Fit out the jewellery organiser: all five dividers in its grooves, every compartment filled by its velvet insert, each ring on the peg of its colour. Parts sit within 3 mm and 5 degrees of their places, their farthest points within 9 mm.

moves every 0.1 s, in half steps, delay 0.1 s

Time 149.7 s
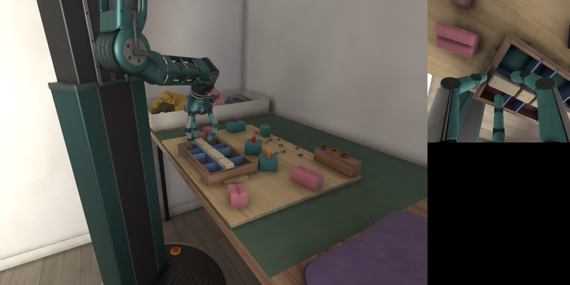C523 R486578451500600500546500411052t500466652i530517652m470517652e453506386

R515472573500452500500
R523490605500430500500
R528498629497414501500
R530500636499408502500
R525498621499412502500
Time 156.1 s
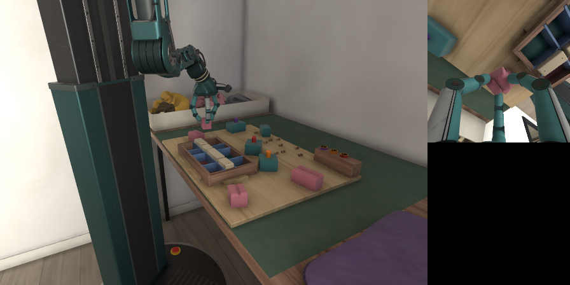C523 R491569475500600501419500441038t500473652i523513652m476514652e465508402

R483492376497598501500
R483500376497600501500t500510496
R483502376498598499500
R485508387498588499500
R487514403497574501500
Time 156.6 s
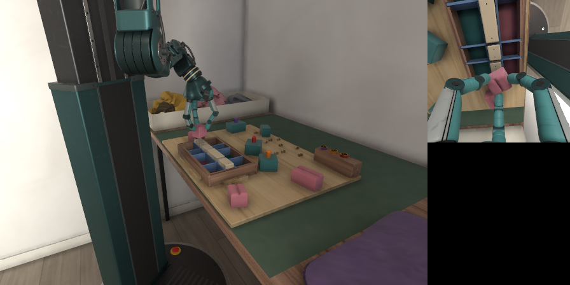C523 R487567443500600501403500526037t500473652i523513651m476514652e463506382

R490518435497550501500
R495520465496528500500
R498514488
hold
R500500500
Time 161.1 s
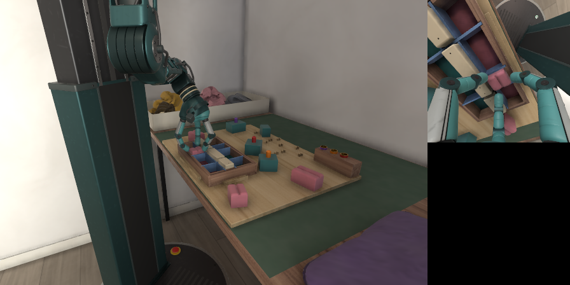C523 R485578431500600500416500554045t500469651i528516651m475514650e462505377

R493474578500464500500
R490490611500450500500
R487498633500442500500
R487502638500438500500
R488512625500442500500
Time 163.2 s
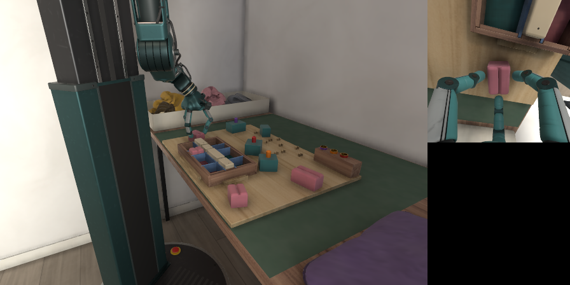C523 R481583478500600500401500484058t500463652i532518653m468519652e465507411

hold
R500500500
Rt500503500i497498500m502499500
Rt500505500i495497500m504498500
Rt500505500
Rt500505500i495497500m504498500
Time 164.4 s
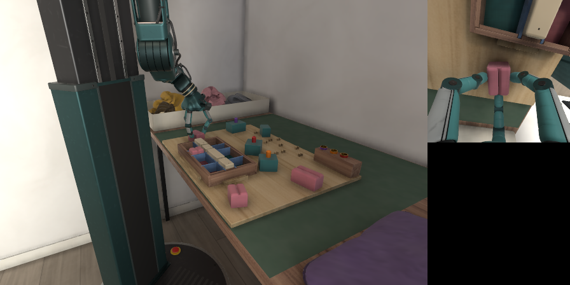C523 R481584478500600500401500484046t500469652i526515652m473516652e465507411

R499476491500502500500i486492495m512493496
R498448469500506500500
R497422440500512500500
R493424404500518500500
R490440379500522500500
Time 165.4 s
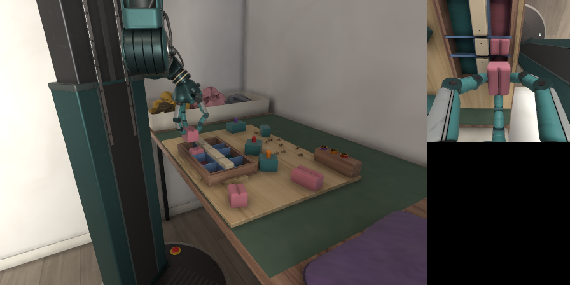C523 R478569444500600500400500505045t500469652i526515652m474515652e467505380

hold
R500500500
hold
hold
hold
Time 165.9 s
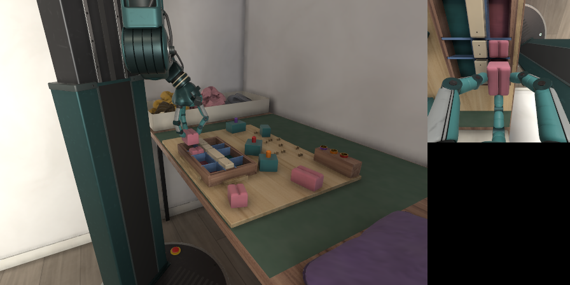C523 R478571444500600500400500506045t500469652i526515652m474515652e467505379

R500504500
R500508500498500499500
R500516500i487491494
R500522500i487491494
R498526499i487491494
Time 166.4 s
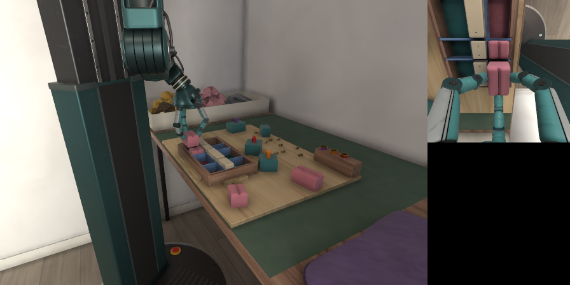C523 R478573444500600500400500506045t500469652i526515652m474515652e467505380

R498524499i487491495
R500518500i487491495
R500512500i487491495m512493495
Ri487491495
Ri487491495
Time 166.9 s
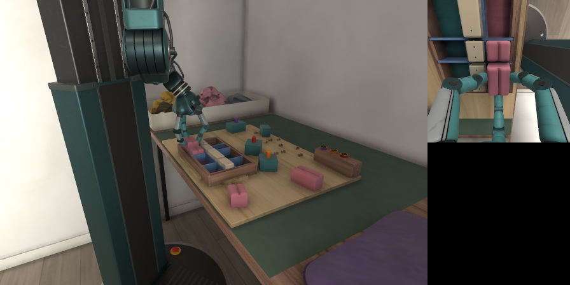C523 R478578444500600500400500506044t500469652i526515652m474515652e467506381

Ri487490495
Ri487490495
Rt500508498i490493497m509495497
R500502500t500503499i497497499m503498499
Rt500499500i501500500m499500500
Rm499501500
Rt500498500i501501500m498501500
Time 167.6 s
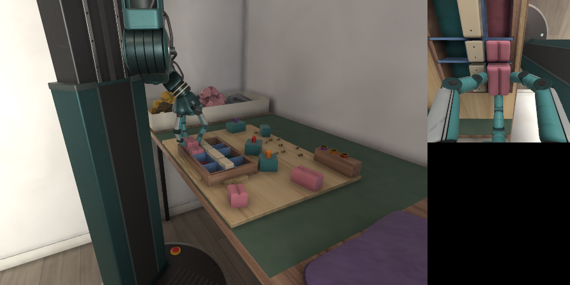C523 R478578444500600500400500506046t500469652i527516653m473516652e467506381

Rt500497500i502501500m498501500
Rt500495500i503502499m497502500
Rt500495500i503502499m498501500
Rt500495501i502501500
Rt500496501
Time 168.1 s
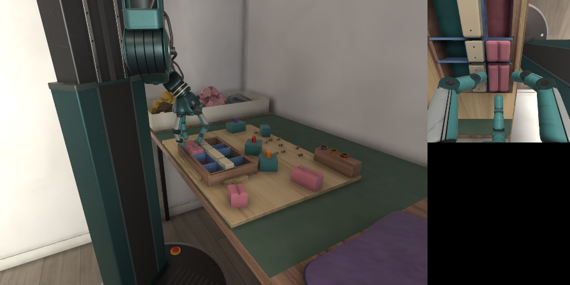C523 R478578444500600500400500506052t500466652i530517652m470517652e467506381

hold
R502502501
hold
R502494496500506500500
R505486489502514501500
R514484471502532501500t500501500m499500500
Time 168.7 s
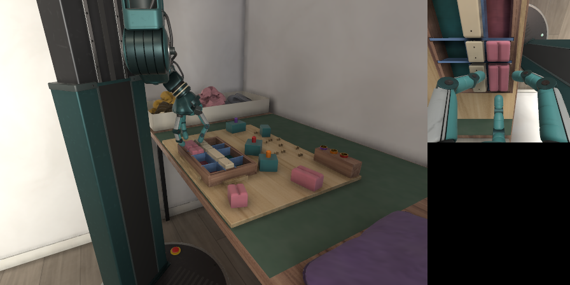C523 R478578444501600500400501507057t500462652i532518652m470518652e467506381

R523490455500552500500
R532496440500572500500m499501500
R537500429500584500500i501500500
R538500425499590502500
R538500425497590501500
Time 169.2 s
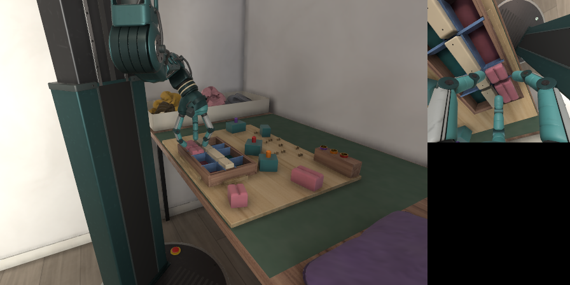C523 R485576431500600501417500556057t500463652i532518652m469518652e462504376

R538500425498588499500
R538500425498582499500
R541500424497564503500
R541500424497544507500
R541500424499524508500
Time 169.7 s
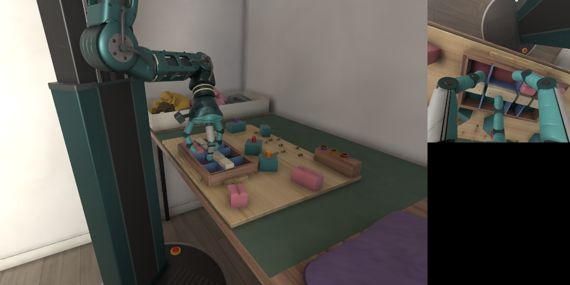C523 R495576411498600501478499598057t500463652i532519652m468518652e447504382

R541500424501508509500
R542500422501500507500
R542500422502498505500
R541500424500498500500
R538500425499498493500
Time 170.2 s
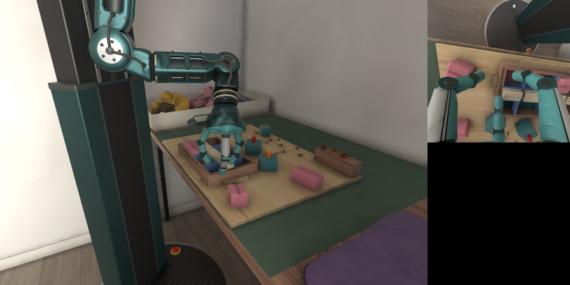C523 R505576391491599504490495599057t500463652i532519652m468518652e445505397

R535506432498496490500
R528510444495496491500
R519510465493498491500
R510506482493498491500
hold
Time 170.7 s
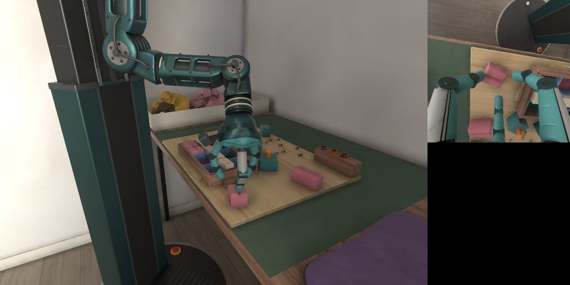C523 R513577375496600503490497599057t500463652i532519652m468518652e449506403

R501500498
hold
hold
hold
R501504498
R501510498498502499500
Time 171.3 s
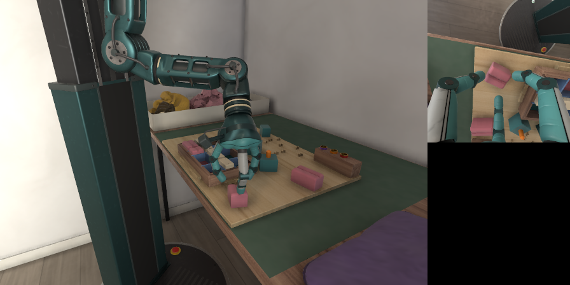C523 R514578374500600500489500599057t500463652i532519652m468518652e448506403

R501520498
R500526500
R500522500
R500514500
R500506500
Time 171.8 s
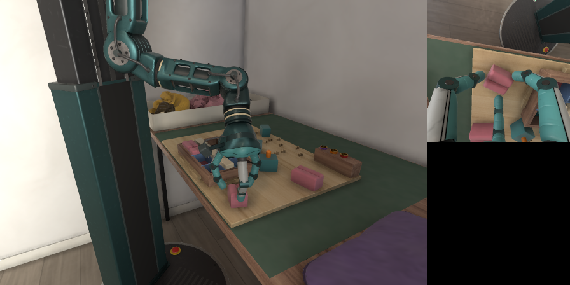C523 R514583374500600499490500599057t500463652i532519652m468518652e450506403

R500502500
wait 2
Rt500505500i496497500m504498500
hold
Rt500505500
Rt500505500i496497500m504498500
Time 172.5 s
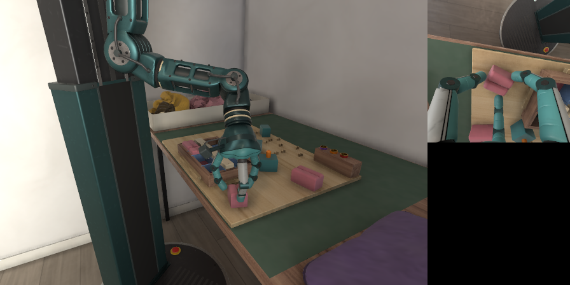C523 R514583374500600499489501599051t500466652i530517653m471517652e450506403

Ri496497500m504498500
Rt500501500i499500500m500500501
Rt500504498i494497498m505497498
Rt500509497i489494496m510494496
Rt500512496i485492494m514492494
hold
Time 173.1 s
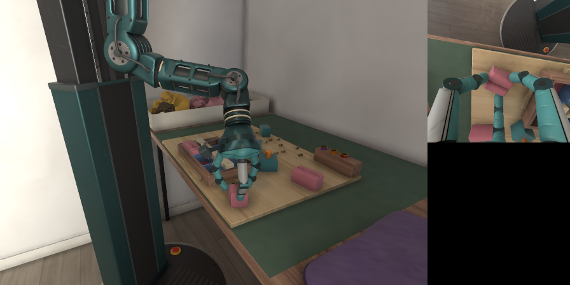C523 R514583374500600499489501599045t500470652i527516652m473516652e450506403

R499494502503498503500
R497486507507496509500
R490466524507492514500
R478442547508484516500
R465436572507474518500
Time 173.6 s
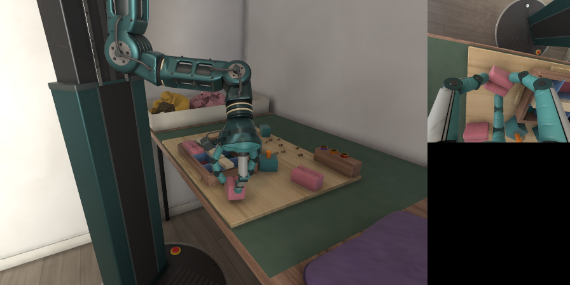C523 R512578377492600503485496599044t500471652i527515652m473515652e450506403

R456448590505468519500
R454472594500466511500
R455494585497470492500
R463508562499478478500
R477508534501488472500
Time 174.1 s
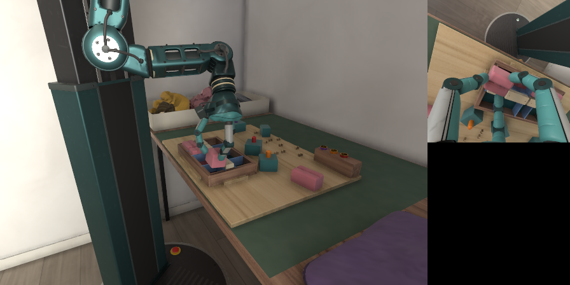C523 R501570399487599499459495591044t500471652i527515652m473515652e442504392

R489506515502494479500
R498502506502498490500
hold
hold
R500500500502500501500
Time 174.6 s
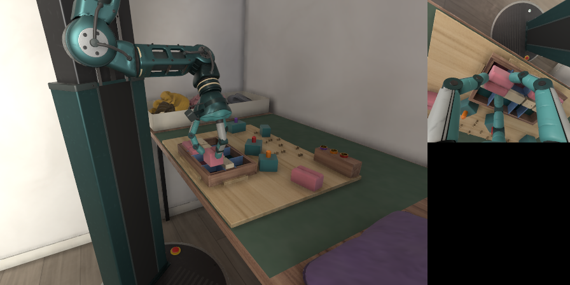C523 R499571402500600500455500589044t500471652i527515652m473515652e438501381

hold
R498500499
hold
hold
R501502498
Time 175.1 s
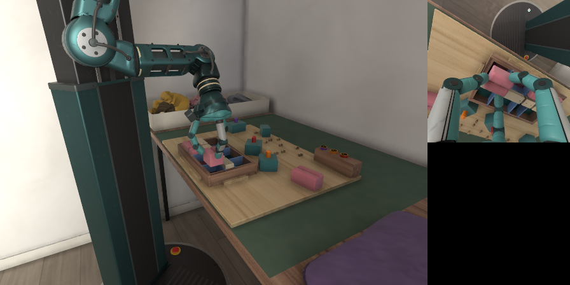C523 R499571402500600501455499589044t500471652i527515652m473515652e438501382

hold
R502502496498500499500
R502502496
R501504498
R500508500
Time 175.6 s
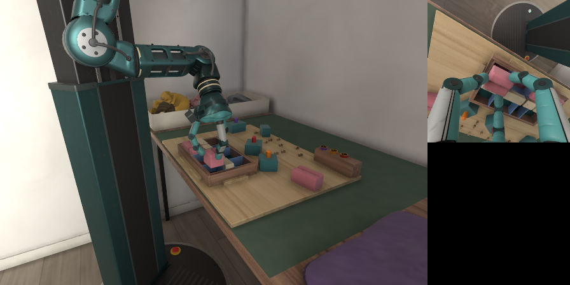C523 R499571402500600500455500589044t500471652i527515652m473515652e437501382

R500514500
R500522500
R500524500
R500524500
R500520500
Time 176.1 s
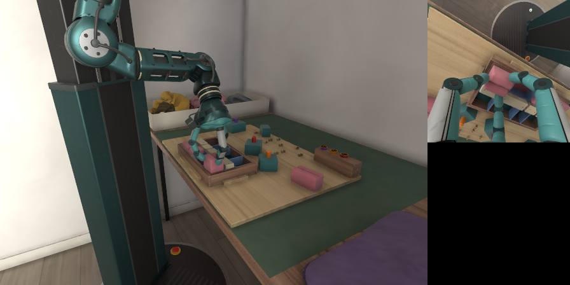C523 R499575402500600500455500589044t500471652i527515652m473515652e438501382

R501516498
hold
R500500500t500508497i486493495m513493495
Ri486494495m514493495
Ri486494495m514493495
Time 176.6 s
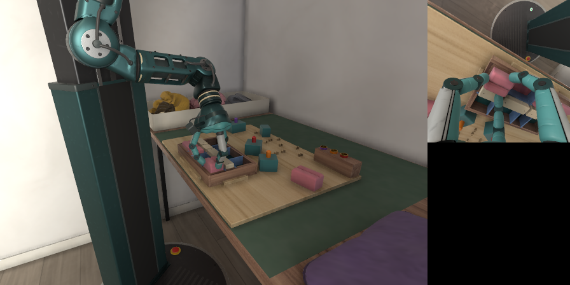C523 R499578402500600500455500589043t500471652i526515652m473515652e439502383

Ri486494495m514493495
Ri486494495m514493495
Ri486494495m513494495
Rt500504499i493497498m506497498
R500502500t500499500i500500501m500500501
Ri501501500m499500500
Rt500498500i501501500m499501500
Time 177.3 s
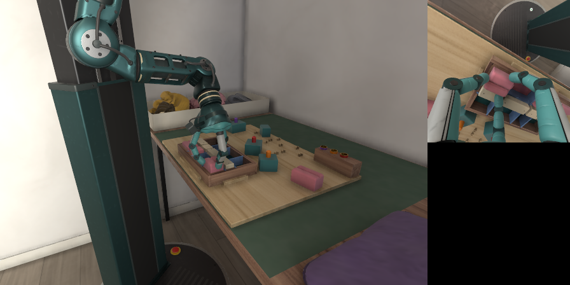C523 R499578402500600500455500589045t500471652i527516653m473516652e439502383

Rt500498500i501501499m498501500
R500502500t500497500i502501499m497502500
Rt500497500i503502500m495503501
Ri503502500m494503501
Ri502501500m494503501
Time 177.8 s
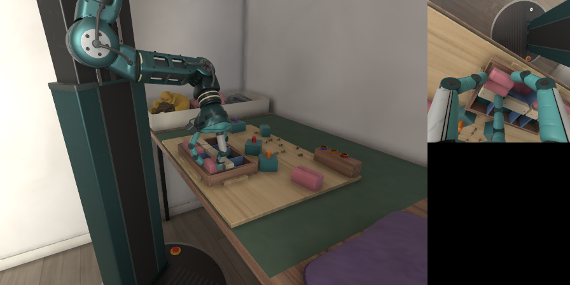C523 R499578402500600500455500589050t500467652i530517652m472516651e439502383

Rt500499500m494503501
hold
hold
R504498500
R513488499m497502501
R539484495500498500500m499501501
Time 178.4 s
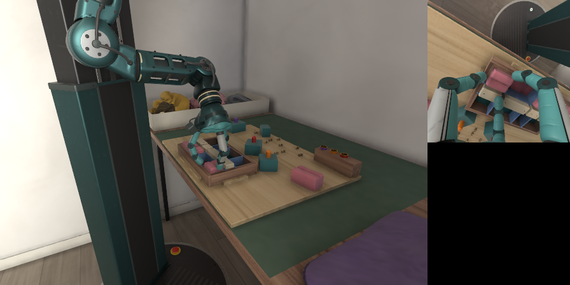C523 R500578401500600500455500589057t500465652i532518652m466519652e439502383

R567488489500494500500t500499500m502499500
R598494485500492500500t500498500
R619498481500490500500
R631500477500488500500
R633500478498488499500
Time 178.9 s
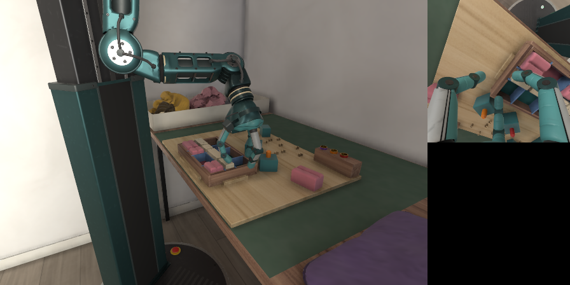C523 R523576398499600501449499586058t500464652i532518652m467519652e449506395

R631500477498490499500
R631500477499490497500
R620502479499490497500
R605506483500490500500
R574510490500494500500
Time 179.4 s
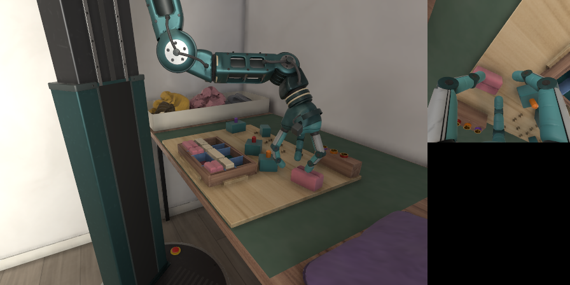C523 R557576392499600500441499581058t500463652i532518652m467519652e480506401

R542508494
R516504498499498497500
hold
hold
hold
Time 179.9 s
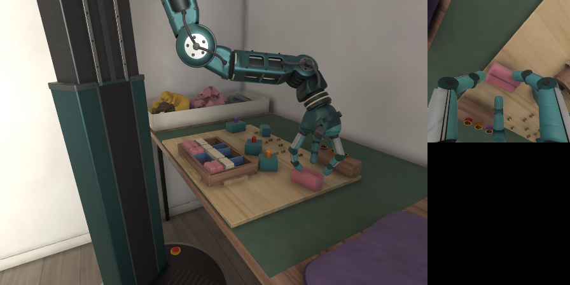C523 R565578391500600500439500579058t500463652i532518652m467519652e491504401

hold
R500506500
R500510500
R500520500
R498526499
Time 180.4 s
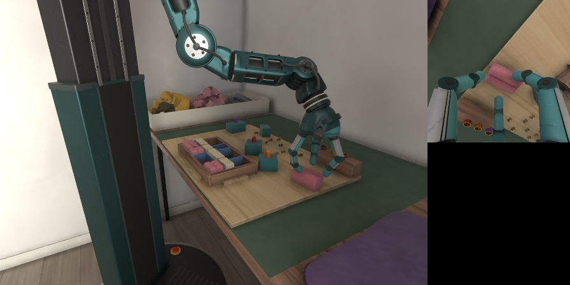C523 R565579391500600500439500579058t500463652i532518652m467519652e491504401

R500522500
R500514500
R500506500
hold
hold
